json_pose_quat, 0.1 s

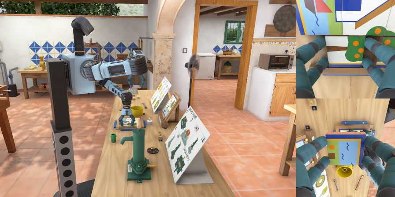R 388 -150 356, 0 0 -100, -91 42 0, 52, tips 19 -34 131, 19 35 131, -19 34 131, -19 -34 131. L 362 -37 26, 0 0 -100, 91 -42 0, 54, tips 18 34 131, 19 -36 131, -19 -36 131, -19 35 131. Base. Camera -265 -1492 706, 47 84 -29, 88 -48 1
{"right": {"position": [0.388, -0.150, 0.356], "rotation": [0.001, -0.539, 0.842, 0.001], "gripper": 0.052, "thumb": [0.019, -0.034, 0.131], "index": [0.019, 0.035, 0.131], "middle": [-0.019, 0.034, 0.131], "ring": [-0.019, -0.034, 0.131]}, "left": {"position": [0.362, -0.037, 0.026], "rotation": [0.001, -0.841, -0.541, -0.001], "gripper": 0.054, "thumb": [0.018, 0.034, 0.131], "index": [0.019, -0.036, 0.131], "middle": [-0.019, -0.036, 0.131], "ring": [-0.019, 0.035, 0.131]}, "base": [0.000, 0.000, 0.000]}

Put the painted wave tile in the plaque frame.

{"right": {"gripper": 0.038, "thumb": [0.019, -0.023, 0.129], "index": [0.019, 0.017, 0.128], "middle": [-0.019, 0.017, 0.127], "ring": [-0.019, -0.017, 0.128]}, "left": {"position": [0.363, -0.037, 0.028], "rotation": [-0.023, -0.841, -0.540, -0.015], "gripper": 0.061, "thumb": [0.018, 0.039, 0.131], "index": [0.019, -0.040, 0.131], "middle": [-0.019, -0.040, 0.131], "ring": [-0.019, 0.040, 0.131]}}
